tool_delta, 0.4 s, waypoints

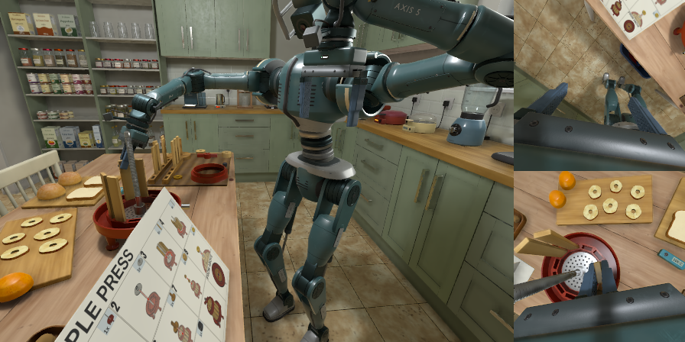R -432 277 765, -33 89 -32, -71 0 71, 10. L 142 71 508, 0 100 0, -59 0 81, 110. Base. Camera 490, 1 35 93, 100 -2 0

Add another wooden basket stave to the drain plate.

R498500504500500500490 B500500500
